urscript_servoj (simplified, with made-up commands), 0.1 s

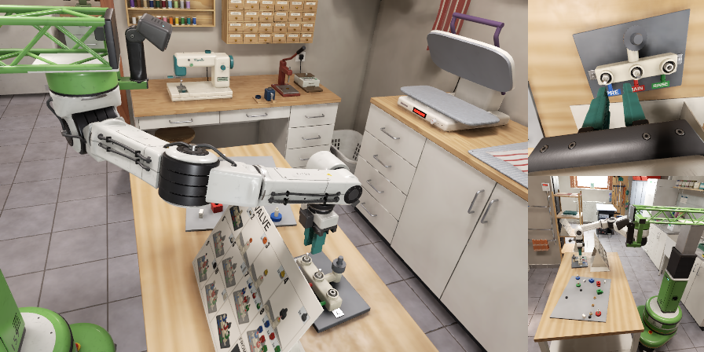R joints 65 97 -106 76 -79 77 -1, 831 -245 129, 0 0 -100, 16 -99 0, 24. Torso joints 464. Base. Camera 466 -865 769, 28 80 -53, 95 -29 7
servoj([1.1380, 1.6999, -1.8490, 1.3304, -1.3791, 1.3352, -0.0113])
rq_move(191)
set_torso([0.464])
set_base([0.000, 0.000, 0.0000])

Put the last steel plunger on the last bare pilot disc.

servoj([1.1177, 1.7140, -1.8389, 1.4665, -1.3972, 1.3250, 0.1441])
set_base([0.000, 0.000, -0.0003])
